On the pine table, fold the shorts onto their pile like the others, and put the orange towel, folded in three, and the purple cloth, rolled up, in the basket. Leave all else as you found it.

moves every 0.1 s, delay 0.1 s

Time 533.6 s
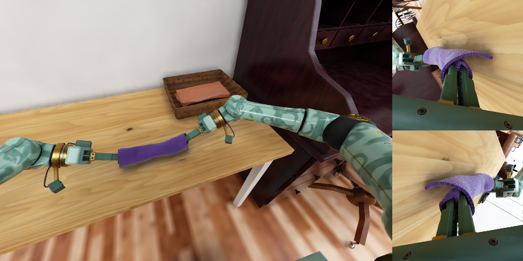C546 R489604335416548474481429432004e592564307 L435604317584548527446571545004e371566234 E486546

R503503489497502497500 L503503490496498502500
R504503488497502496500 L504503488495498502500
R505503488497502496500 L504503487494498501500
R504503488496502496500 L504503487494498501500
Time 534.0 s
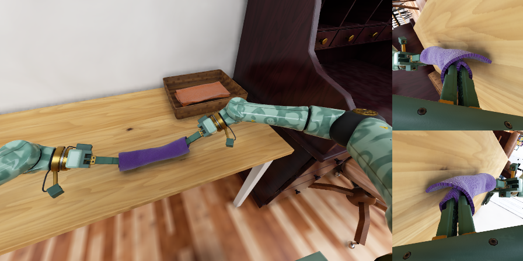C546 R489605331418550474477428435004e594561307 L436605314582551526443572540004e369561234 E486546

R504504488496503495500 L503503487495497502500
R504504489497503495500 L503504489496497502500
R504504490498502496500 L503505490496498502500
R503505491498502496500 L503505491495498502500
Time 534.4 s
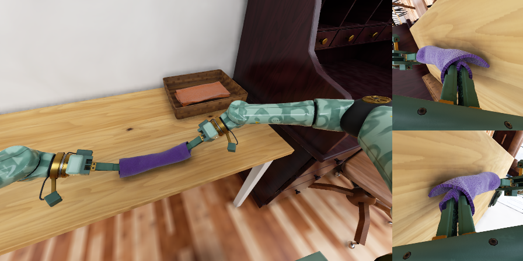C546 R491607327420554475470427439004e595553308 L438607309580554526440573532004e367554233 E486546

R503505491497502496500 L502505492495498502500
R502505492498502496500 L502505492496498502500
R502506493498502497500 L502506492497498502500
R502504495499501498500 L501504495498499501500
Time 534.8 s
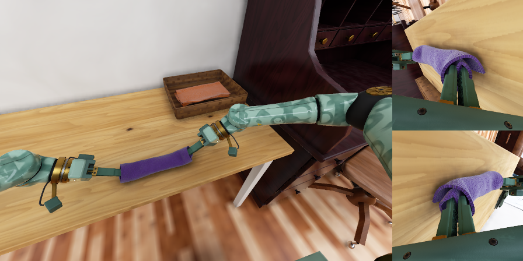C546 R492610323422557475464427442004e595548309 L439609306578557525438573526004e367548234 E486546

hold
hold
hold
R500499500500500500510
R500499500500500500507
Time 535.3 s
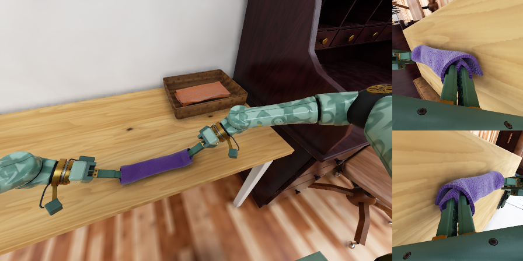C546 R492610323422558475463427443004e595547309 L439610305578558525437574525004e367547234 E486546

hold
R501500500500500500497
hold
R500499499500500500503
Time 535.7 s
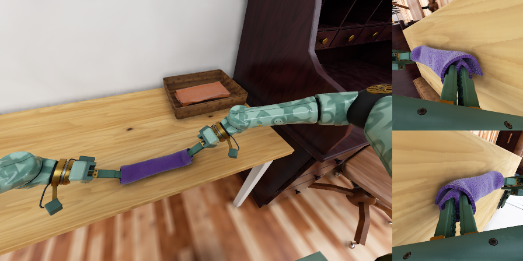C546 R492610323422558475463426443008e595547309 L439610305578558525437574525004e367547234 E486546

R501499499
R504499501
R509499503501500500500
R511499503502499500500
